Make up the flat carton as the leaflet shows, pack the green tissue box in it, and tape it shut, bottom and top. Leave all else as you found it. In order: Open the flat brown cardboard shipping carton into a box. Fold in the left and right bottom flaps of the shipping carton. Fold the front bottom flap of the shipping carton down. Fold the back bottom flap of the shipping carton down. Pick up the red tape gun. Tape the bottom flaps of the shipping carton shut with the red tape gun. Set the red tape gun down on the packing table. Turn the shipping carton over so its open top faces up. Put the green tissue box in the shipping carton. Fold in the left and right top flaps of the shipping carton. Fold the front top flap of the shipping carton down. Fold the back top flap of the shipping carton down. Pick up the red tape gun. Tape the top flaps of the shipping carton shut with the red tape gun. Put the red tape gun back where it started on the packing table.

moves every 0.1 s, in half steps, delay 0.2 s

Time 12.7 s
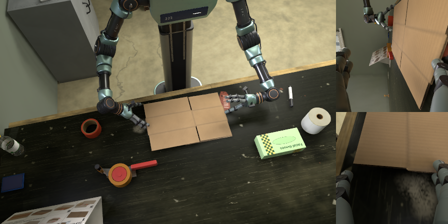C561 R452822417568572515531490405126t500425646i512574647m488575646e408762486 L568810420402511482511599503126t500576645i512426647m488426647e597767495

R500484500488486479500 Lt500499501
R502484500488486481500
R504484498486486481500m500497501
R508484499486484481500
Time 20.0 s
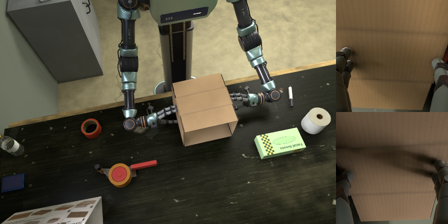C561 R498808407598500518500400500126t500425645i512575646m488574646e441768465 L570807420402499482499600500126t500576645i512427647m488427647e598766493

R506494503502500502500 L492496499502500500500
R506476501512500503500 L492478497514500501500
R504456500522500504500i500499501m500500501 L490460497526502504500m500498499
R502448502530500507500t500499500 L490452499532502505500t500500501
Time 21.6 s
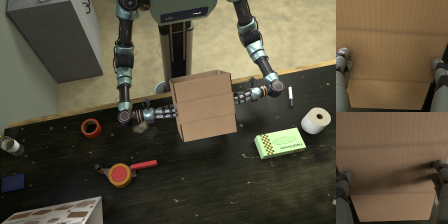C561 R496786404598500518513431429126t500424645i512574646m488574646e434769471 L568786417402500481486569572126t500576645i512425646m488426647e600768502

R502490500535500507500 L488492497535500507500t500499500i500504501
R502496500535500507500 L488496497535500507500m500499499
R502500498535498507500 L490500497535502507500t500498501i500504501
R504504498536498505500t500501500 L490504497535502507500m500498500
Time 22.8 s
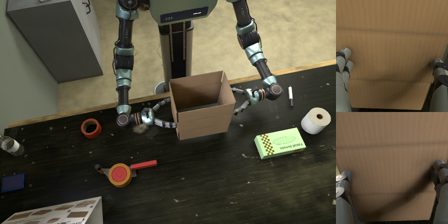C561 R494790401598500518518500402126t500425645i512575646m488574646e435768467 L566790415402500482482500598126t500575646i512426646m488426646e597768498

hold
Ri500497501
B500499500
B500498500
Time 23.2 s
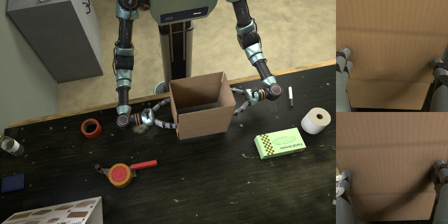C561 R493790401598500518518500402126t500425645i512575646m488575646e435768467 L566790415402500482482499598126t500575646i512425647m488425646e597768498

Rm500498501 Li500505502 B501496500
L492496501 B501494499
B501493499
B501492499
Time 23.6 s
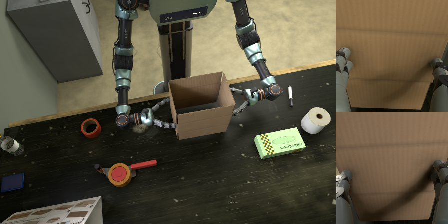C561 R492790401598501518518500402126t500425645i512574646m488574647e433768467 L565790414402500482482499598126t500575646i512426647m488425646e596768497

Rt500502501 Lt500499500m500500501 B501491499
B501490499
B502490499
Ri500497502 B502490499
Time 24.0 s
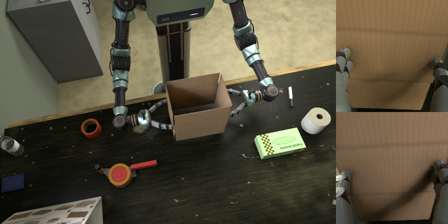C561 R488790400598501518518500402126t500425645i512574646m488574647e429768466 L560790413402500482482499598126t500575645i512426647m488425647e592768496

Li500506502 B502490499
B501490499
Rt500502501m500498500 Lm500501500 B501491499
Lm500501499 B501491499
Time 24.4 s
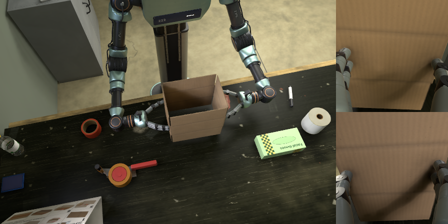C561 R484790398598500517517500402126t500425646i512574647m488574647e425768465 L556790411402500482482499598126t500575645i512426647m488426647e588768494

B501492500
Ri500497501 Lt500498501 B501494500
Li500504501 B501496500
B500497499
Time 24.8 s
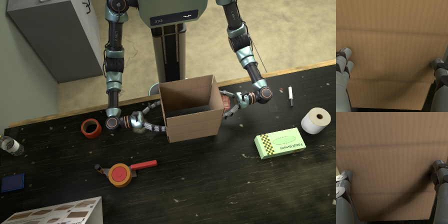C561 R480790397599500517517500401126t500425646i512574647m488574646e422768464 L553790410402500482482499598126t500576645i512427647m488426646e585768493

R510496505i500497500
hold
Rt500503500m500499501 B501499500
Lt500497502
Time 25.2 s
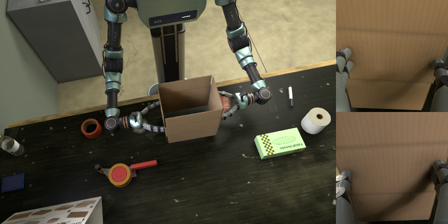C561 R479790397599500517517500401126t500424646i512574646m488574646e421768464 L552790410402500483483499598126t500576645i512427646m488426646e584768493

Li500503502m500500501
hold
Ri500496502m500497501 Lt500497501
Rt500503502
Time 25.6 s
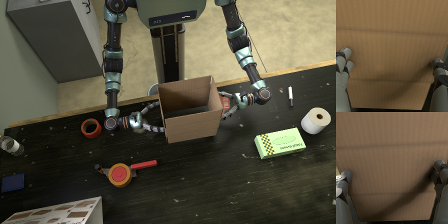C561 R479790397599500517517500401126t500425645i512575646m488575646e421768464 L551790410402500483483499598126t500575646i512426647m488426647e584768493

hold
Li500504501
Ri500496502
Rm500498502
Ri500496502 Lm500501500
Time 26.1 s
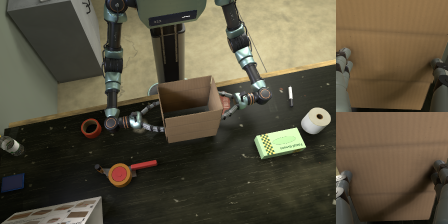C561 R479790397599500517517500401126t500425645i512574646m488574646e421768464 L552790410402500483483499598126t500575646i512426647m488425647e584768493

hold
R506500505m500497501 L492502501
R507512507 L494512503
R507522509 L493522505
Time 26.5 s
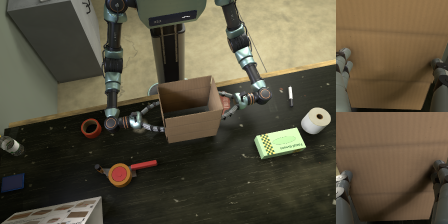C561 R479790397599501517517500401126t500425645i512574647m488574647e421768464 L552790410402500483483499598126t500575646i512426646m488426646e584768493

R509526509m500497500 L493526507
R507520509 L493522507
R507510507
L492502501t500498500m500502501
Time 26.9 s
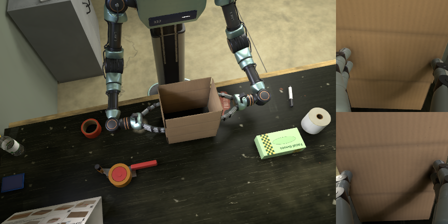C561 R479795398599500517517500401126t500425645i512574647m488574647e422768463 L552795411402500483483499598126t500575646i512426646m488426646e583768492

Rm500498501
Ri500496501
R496498504t500508501i500492500m500491500 L504498502500500498500
R466488501504502504500t500513500i500488500m500487500 L534488505501498494500t500498501
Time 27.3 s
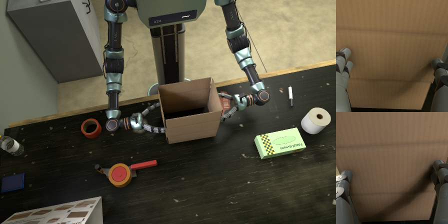C561 R479795398598500517517500402126t500425645i512574647m488574646e422768463 L552795411402500482482500598126t500575645i512426646m488426646e583768491

R444476503505504510500i500489500 L558478505499496488500t500499501i500502501
R445466511508506519500t500507501i500495501m500495501 L556468503498492480500t500501501i500498500m500499500
R464460523512508523500t500496500i500500499m500499500 L538462497496490474500t500501500i500497499
R477456530516510528500t500499500i500499500 L527460492497486470500
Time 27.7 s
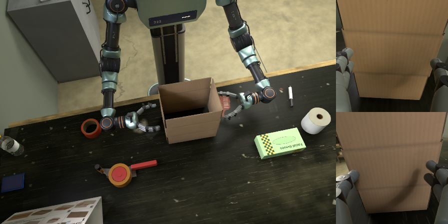C561 R471792398599507515515505401107t500438646i512562647m488561647e414767467 L561792411403508479479502598126t500574646i512428648m488427647e589766495

R485454531515510530500t500501499i500499499 L521458488497484468500
R489454531515510530500t500507501i500495501m500495501 L517460486497484466500
R489454531515512530500t500519501i500486501m500485501 L516458483497486466500t500501500
R487454531517512530500t500500499i500501500m500501500 L515458485497486466500
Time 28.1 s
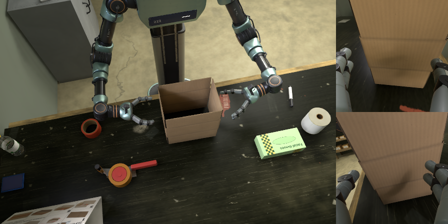C561 R467783404596526510505518402105t500438646i512560647m488560647e401765478 L566785408410530469470510595126t500574646i512426647m488426647e596765503

R489454531517510530500m500505499 L515458487497484468500
R491450529516510528500 L513456487495484469500
R497446528512508523500 L507448489496488474500
R506434525510506519500t500499500 L497434488498490478500
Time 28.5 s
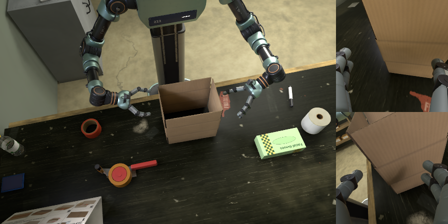C561 R465774410589546506491530405103t500439646i512560647m488559647e388757482 L569776405423549459464520591126t500575646i512426647m488426647e602762506

R509436517507504513500 L493438491499494484500
R505464509503502506500 L494466497
L498488500
hold
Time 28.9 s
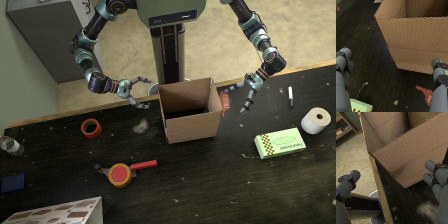C561 R466763414584555506485533407106t500438645i512561647m488560647e382751479 L569766402432558455462526589126t500575646i512426647m488426647e604760503

R500498502
R512498503 L488498501
R541498508 L461498492
R565496510 L441498487
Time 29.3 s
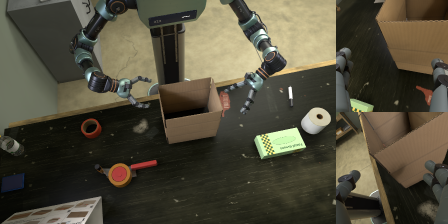C561 R467763414584555506485534407106t500438645i512561647m488560647e383752479 L568766402432557455462525589126t500575646i512426647m488426647e603760503

R567496510 L443498487
R557496509 L455498492
R547496510 L460498496498498500500
R537496511 L464500497
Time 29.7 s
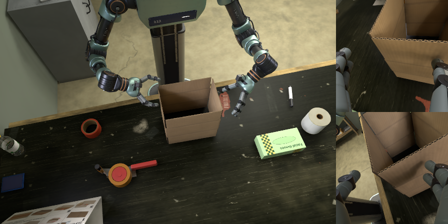C561 R480763415584554506485534407106t500438645i512561647m488560647e402766477 L557766399432557455463525589126t500576646i512426647m488426647e592766498

R533498511i500496500 L466506499500496504500t500499500
R535502509502498498500i500493501 L468512499497494506500t500498500
R537508507506496497500i500493501 L470520499497492508500
R535512507510496495500i500495501m500495501 L476524498497490508500t500497501
